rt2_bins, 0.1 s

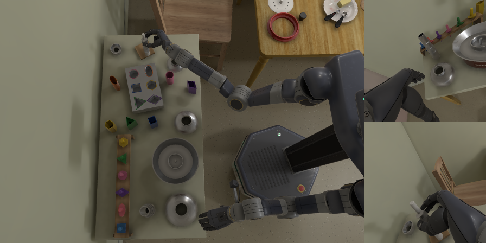R 600 -726 153, 82 -36 -44, -40 -92 0, 25, tips 15 25 125, 24 65 126, 6 65 126, -10 40 66, -22 39 59. L 552 115 161, 0 0 -100, -100 0 0, 96, tips 15 12 123, 21 -106 124, 4 -106 125, -13 -107 122, -28 -104 102. Base. Camera 675 33 1499, -8 -24 -97, -95 31 1

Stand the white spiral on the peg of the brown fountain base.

0 128 128 128 128 128 128 231 128 136 126 128 125 127 128 125 127 128 128 127 129 128 126 128 128 128 128 128 128 0 128 128 128 128 128 128 128 128 128 128 128 128 128 128 128 128 128 128
